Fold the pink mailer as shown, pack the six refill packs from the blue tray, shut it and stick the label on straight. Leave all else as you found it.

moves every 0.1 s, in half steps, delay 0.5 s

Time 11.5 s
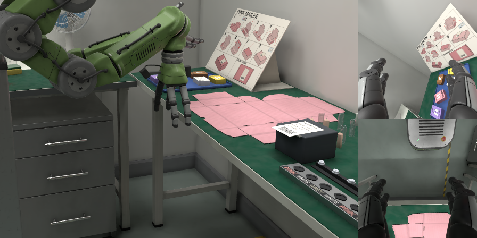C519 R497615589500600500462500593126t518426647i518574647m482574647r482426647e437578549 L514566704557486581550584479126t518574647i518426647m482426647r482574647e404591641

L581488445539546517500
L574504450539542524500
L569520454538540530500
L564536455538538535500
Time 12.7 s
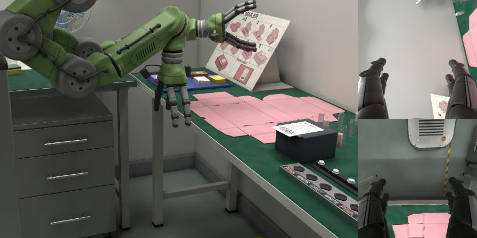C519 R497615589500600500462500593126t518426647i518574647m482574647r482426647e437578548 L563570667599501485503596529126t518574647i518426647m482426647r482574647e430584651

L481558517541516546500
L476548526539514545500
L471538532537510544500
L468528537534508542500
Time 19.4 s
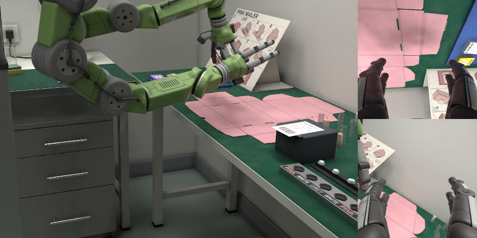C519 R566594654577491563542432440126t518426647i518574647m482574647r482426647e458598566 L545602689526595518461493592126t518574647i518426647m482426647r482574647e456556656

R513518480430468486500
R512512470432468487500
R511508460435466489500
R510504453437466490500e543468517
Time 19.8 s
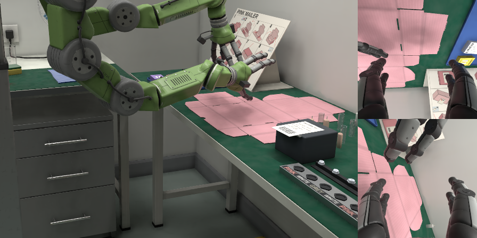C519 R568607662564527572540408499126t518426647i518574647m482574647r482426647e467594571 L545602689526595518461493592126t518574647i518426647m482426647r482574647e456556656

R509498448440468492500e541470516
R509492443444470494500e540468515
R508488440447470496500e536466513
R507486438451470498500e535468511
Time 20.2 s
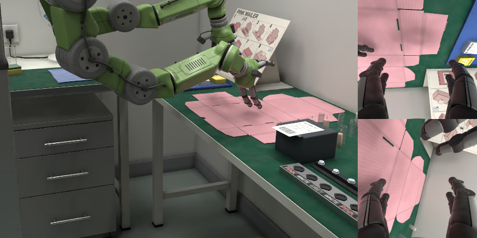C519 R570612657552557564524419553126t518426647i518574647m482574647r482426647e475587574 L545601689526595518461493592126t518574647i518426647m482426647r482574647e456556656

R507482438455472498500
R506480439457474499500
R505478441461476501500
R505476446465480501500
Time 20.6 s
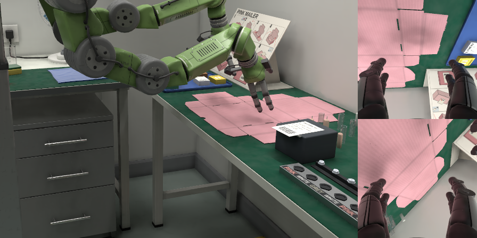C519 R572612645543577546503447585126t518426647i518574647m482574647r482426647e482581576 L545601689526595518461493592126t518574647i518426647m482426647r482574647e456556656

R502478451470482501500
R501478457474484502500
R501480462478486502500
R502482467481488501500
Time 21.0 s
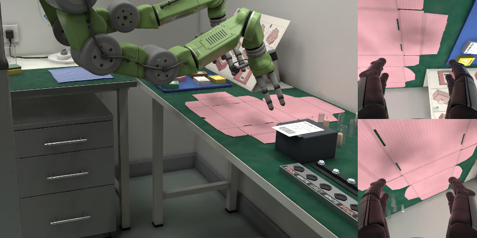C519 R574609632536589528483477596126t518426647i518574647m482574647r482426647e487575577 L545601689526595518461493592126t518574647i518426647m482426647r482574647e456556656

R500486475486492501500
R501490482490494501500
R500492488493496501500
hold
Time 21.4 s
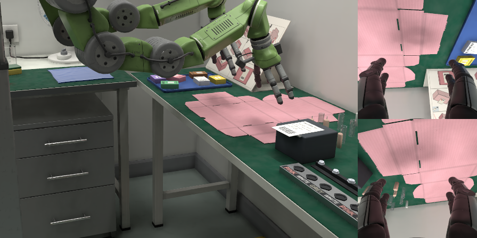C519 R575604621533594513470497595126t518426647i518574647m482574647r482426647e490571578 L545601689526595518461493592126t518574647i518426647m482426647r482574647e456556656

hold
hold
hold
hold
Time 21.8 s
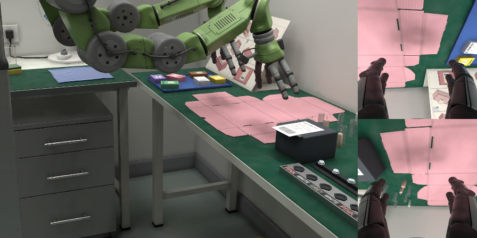C519 R575602616531595506464506593126t518426647i518574647m482574647r482426647e491569578 L545601689526595518461493592126t518574647i518426647m482426647r482574647e456556656

R497498498
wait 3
R512532507t500504500i500496500m500496500r500504500 L513534505t500496500i500505500m500505500r500495500
R529568514t500510500i500490500m500490500r500510500 L528570511t500490500i500510500m500510500r500490500
R535588515t500512500i500488500m500488500r500512500 L535588515t500488500i500512500m500512500r500488500
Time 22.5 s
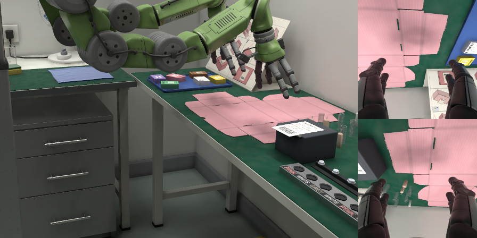C519 R575602616531595505463507593126t518426647i518574647m482574647r482426647e491569578 L545601689526595518461493592126t518574647i518426647m482426647r482574647e456556656

R532582513t500510500i500489500m500489500r500511500 L531582515501500498500t500490500i500511500m500511500r500489500
R515552506t500507500i500489500m500489500r500511500 L515552506t500493500i500511500m500511500r500489500
R502516501t500505500i500489500m500489500r500511500 L502516501t500495500i500511500m500511500r500489500
Rt500505500i500489500m500489500r500511500 Lt500495500i500510500m500510500r500489500
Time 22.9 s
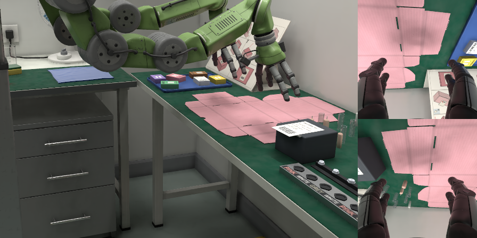C519 R578608617531595505463507593123t518431647i518569647m482569647r482431647e493570579 L548608690525595518461493592122t518569647i518431647m482431647r482569647e459558657

Rt500506500i500496500m500496500r500504500 Lt500494500i500504500m500504500r500496500
Rt500507500i500496500m500496500r500504500 Lt500493500i500504500m500504500r500496500
Rt500501500i500497500m500497500r500503500 Lt500501500i500504500m500504500r500496500
R501500498t500507501i500481499m500481499r500519499 Lt500492501i500519499m500519499r500481499
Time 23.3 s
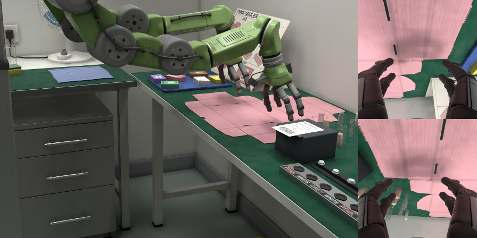C519 R583620619531595505463507593097t518442647i518555647m482555647r482445647e495571579 L553620692525595518461493592096t518558647i518445647m482445647r482554647e462560659

R501500498t500501500i500499500m500499500r500501500 L498500499t500498500i500501500m500501500r500499500
R498498499t500506500i500495500m500495500r500505500 Lt500493500i500504500m500504500r500496500
Rt500501499i500509500m500509500r500491500 Lt500500499i500491500m500491500r500509500
hold
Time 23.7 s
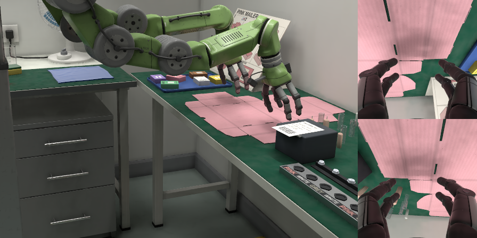C519 R582620619531595505463507593084t518449647i518548647m482548647r482452647e495571579 L553620692526595518461493592084t518551647i518452647m482452647r482548647e462560659

hold
R495526493t500499500 L497526494
R493548487 L493548487
R494546490 L492546489
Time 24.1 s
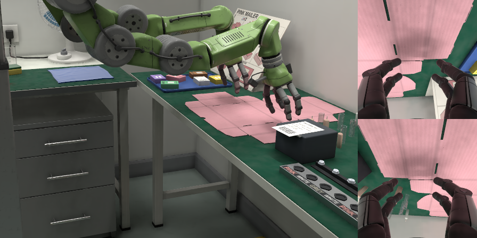C519 R583620619531595505463507593073t518453647i518542647m482542647r482458647e495571579 L553620692526595518461493592073t518546647i518458647m482458647r482542647e462560659

R496524495 L496526495
R485512494e491522495 L485510494e503502502
R472506489e480528491 L472504489e477516492
R461504483e471532486 L460504485
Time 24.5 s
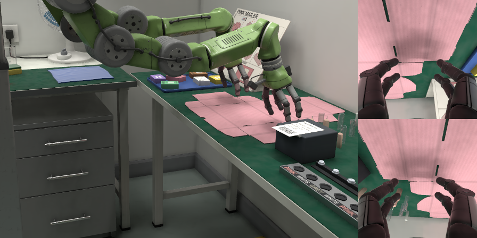C519 R582626618531595505463507593079t518452647i518548647m482548647r482452647e494573578 L552626691526595518461493592079t518548647i518453647m482453647r482547647e462563658

R453504481e468534487 L453504481
R451504482e467534486 L452504480
R451504482e465528485 L450504479
R452504480 L449504481
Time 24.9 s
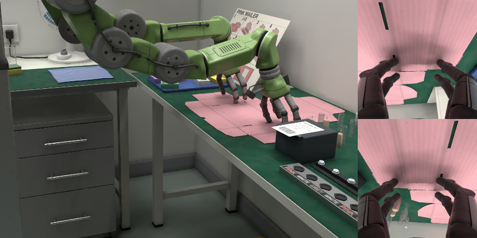C519 R580628616532595506464506593079t518452647i518548646m482548647r482452647e492578577 L550629690526595518461493592079t518548647i518453646m482452647r482547647e459565657

R450504479 L451504482
R450506479 L452504480
R452504480 L450504479
R452504480 L450504479
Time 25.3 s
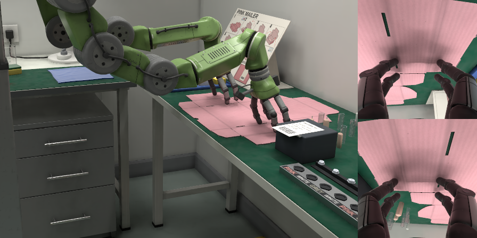C519 R571628613532595506464506593079t518452647i518547647m482548647r482452647e484585573 L541629686527595518461494592079t518548647i518453646m482452647r482547647e449570654

R450504479 L451504482
R450504479 L451504482
R451504482 L449504481e459520487
R451504482 L450504479e459518487
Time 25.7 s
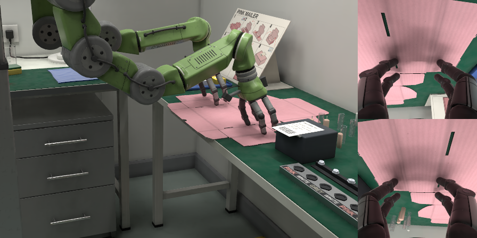C519 R561628609532595506464506593079t518452647i518548646m482548647r482452647e476589570 L531629682527595518461494592079t518548647i518452646m482452647r482547647e440573651

R452504480 L452504480
R452504480 L451504482
R455504482 L452504483
R472504489
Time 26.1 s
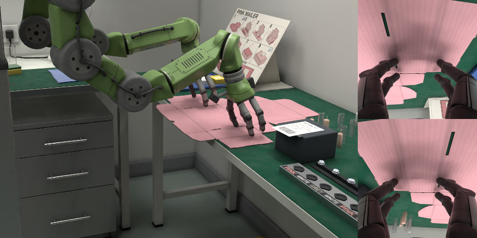C519 R552628605532595506464506593080t518452647i518548646m482548647r482452647e468593566 L522629679527595518461494592080t518548647i518452646m482452647r482547647e430577648

L490504497
R500504500 L500504500
hold
Li500500501
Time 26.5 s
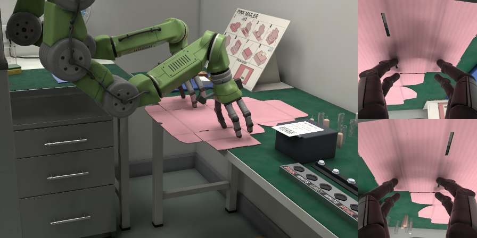C519 R543628602532595506464506593080t518452647i518548646m482548647r482452647e460595562 L512629675527595518461494592080t518548647i518452646m482452647r482547647e421578645

hold
hold
R498496499 L498496499
R498484499e499482502 L498484499e501482498
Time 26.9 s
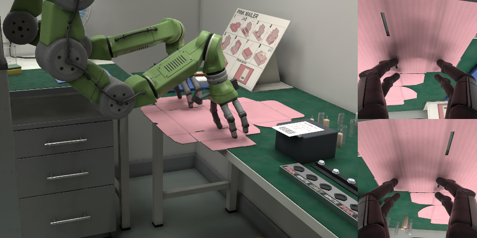C519 R541629602531595506464506593079t518452647i518547646m482548647r482452647e459595561 L511629675526595518461494592080t518548647i518452646m482452647r482547647e421578645

R498466499e498464499 L500466500i500501500e501464498
R498450499e500448500 L498450499e500448500
R497444498e502446501 L497444498e500446500
R498436499e505446503 L498436499e502446501
R500444500e503450502 L498444499e502452501
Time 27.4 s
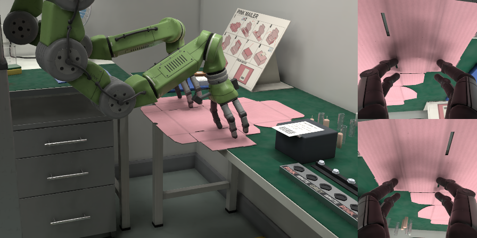C519 R542628602531595506463506593080t518452647i518548647m482548647r482452647e459594561 L511628675526595518461493592080t518548647i518452647m482452647r482547647e421577645

R500452500e502452501 L500452500e502454501
R498454499e502454501 L498456499e502454501
R498452499e502454501 L498454499e500454500
R498452499e502454501 L498452499e500454500
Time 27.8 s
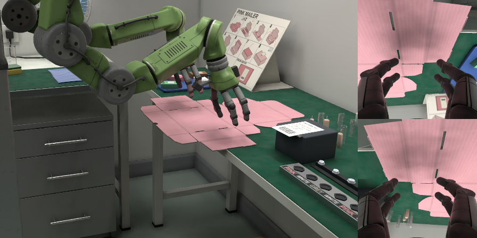C519 R541616601531595505463507593080t518452647i518548647m482548647r482452647e459583562 L511616675526595518461493592079t518548647i518453647m482452647r482547647e421566645

R498456499e502454501 L498454499e502454501
R498458499e502456501 L498458499e502456501
R498464499e500460500 L498464499e500460500
R498476499e500468500 L498474499e500470500
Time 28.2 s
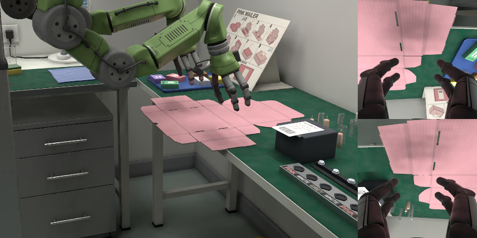C519 R542606601531595505463507593080t518452647i518548647m482548647r482452647e459573562 L512606675526595518461493592079t518548647i518453647m482452647r482547647e421556645

R498490499 Le500486500
hold
hold
hold
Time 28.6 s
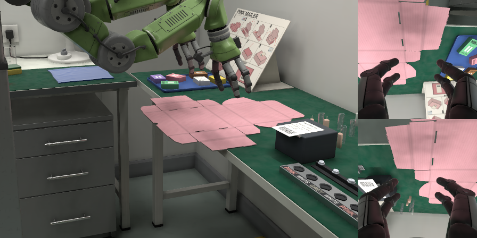C519 R542597601531595505463507593080t518452647i518548647m482548647r482452647e459564562 L512597675526595518461493592079t518548647i518453647m482452647r482547647e421546645

R493502501t500501500 L499502497
R462524499504500497500t500505498i500494498m500494497r500506497 L503518483497500505500
R428550501506500497500i500490492m500490492r500510492 L507534467491500511500
R410562501507498495500t500504497i500495497m500495496r500505496 L512542458490500513500
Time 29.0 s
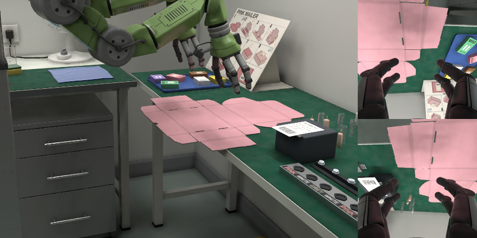C519 R542596601531595505463507593080t518452647i518548647m482548647r482452647e459562561 L512596675526595518461493592079t518548647i518453647m482452647r482547647e421545645

R410564501507498495500t500505494i500495494m500496495r500504495 L512544458490500513500
R410566501507498495500t500505495i500499499m500499499r500501499 L512544458490500513500
R410564501507498495500t500503500i500494498m500494498r500506498 L512544458490500513500
R408560501508498493500t500499500i500500498m500500498r500500498 L512546458489500512500
R405554502509500491500t500501501i500498500m500499500r500501500 L512546458489500512500
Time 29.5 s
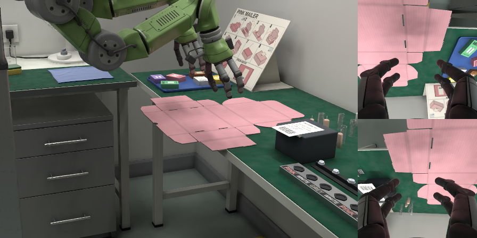C519 R532603602533594508464505593067t518457645i518540642m482540642r482460642e447566555 L513601670521597515462494592079t518548647i518453647m482452647r482547647e425545645

R400542504508500490500t500505499i500494499m500494499r500506499 L512544458491500511500
R395534503507498488500t500501498i500501500m500501500r500499500 L512544458491500511500
R392530504508498486500t500499497i500502499m500502499r500498499 L512546461493500508500
R400532504508500486500i500504499 L512546466495500504500
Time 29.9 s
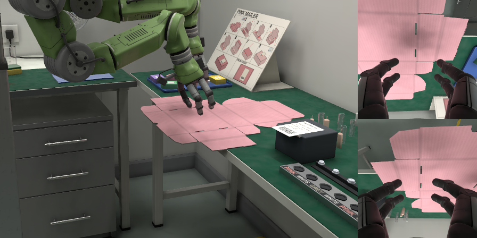C519 R513616603537592513462502593059t518462641i518537640m482536640r482464640e430569542 L515611661511599508462496592079t518548647i518453647m482452647r482547647e433545645

R439544503505500491500t500499499 L507542479
R480558503 L502538492
R500566504 L497534501
R503562504 L496530503
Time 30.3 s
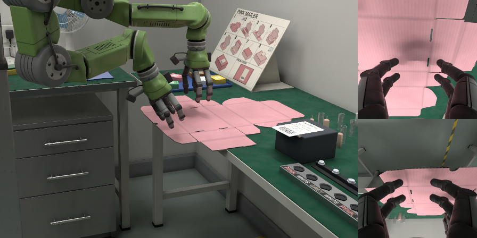C519 R492625604544588517462501593055t518464640i518534639m482534639r482466639e425566524 L518621652501600502462499592079t518548647i518453647m482452647r482547647e442545644

R513540505 L494528503500500500500i500499500
R526510510
R525476512
R519448511
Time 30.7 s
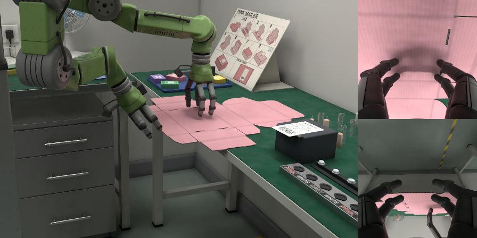C519 R482636604549585520462500593059t518462638i518537638m482537638r482463638e429567521 L519630648500600500462500593079t518548647i518453647m482453647r482547647e445546643

R520442509 Li500499501
R527446513
R538454519 Lr500501502
R543460522499500502500 Li500499502
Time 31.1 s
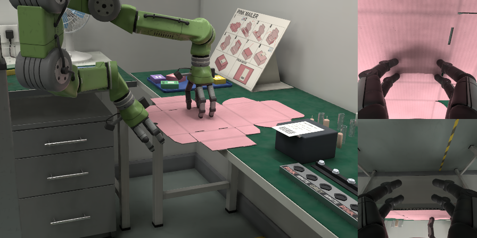C519 R485642606549585520462500593059t518462638i518537638m482538638r482462638e428568524 L520631648501600500462500593079t518548646i518453646m482452646r482547646e446546643

R548466525496500511500
R548472525491502520500
R553478525488500525500
R553488525489500528500
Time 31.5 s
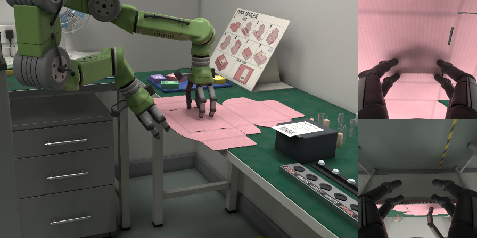C519 R488631607549585520462500592059t518462638i518537638m482537638r482462638e427567526 L520631648501600500462500592079t519547646i518452646m482452646r482547646e446547643

R553498525490500526500m500501501
R549506523488500525500
R546514521488500525500 Lr500502501
R540520518489500524500r500500501
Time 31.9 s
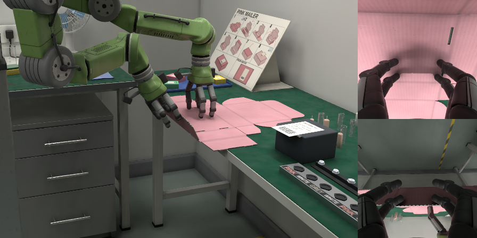C519 R497624611541590517462500593060t518462638i518537638m482537638r482462638e430569538 L520630648501600500462500592079t518548647i518452646m482452647r482547646e446546643

R533522514491500520500
R527522513494502515500
R524522511495502509500m500502502
R517516507 Lr500502501
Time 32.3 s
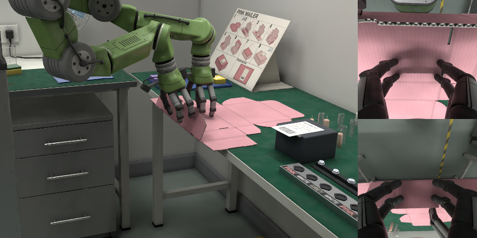C519 R506624614523597510462500592059t518462638i518537638m482537638r482462638e442568553 L520630648501600500462500592080t518548647i518452646m482452647r482547646e446546643

R499488490499502506500 Lr500502501
R484460471498502508500t500499502i500503503m500505507r500499506
R481446448495500509500t500495507i500508508m500508510r500492510e480494475
R487448433494500510500t500492508i500509508m500512510r500491508e483494477
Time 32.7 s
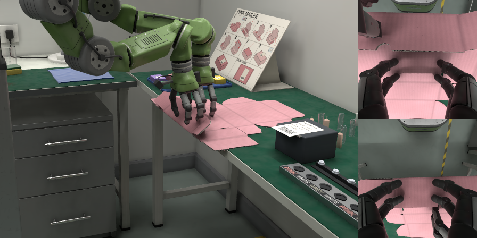C519 R510627616511599505462500592059t518462638i518537638m482537636r482461637e449567560 L520630648502600500462501592080t518548647i518452647m482452647r482547647e446546643

R505464421m500510507r500494504
R523480414496502507500t500497502m500504503r500497501
R530488409494500506500t500498500m500499500r500499499 Li500500501
R532486410494500506500m500496499
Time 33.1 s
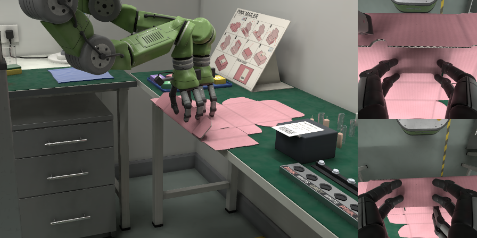C519 R507621612508600504462499592062t518461640i518539640m482542641r482460641e446566556 L520630648501600500462501592080t518548647i518452647m482452647r482547646e446547643

R532486410m500496498
R531488416496500503500m500497498
R519494446496500503500m500498498 Lr500502502
Li500500502
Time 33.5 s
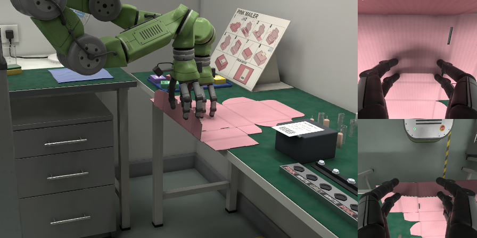C519 R508614595503600503462499593078t518454647i518547647m482554650r482453647e443565552 L520630648501600500462501592080t518548647i518452647m482452647r482547646e446546643

R503500499
Lr500502501
hold
hold
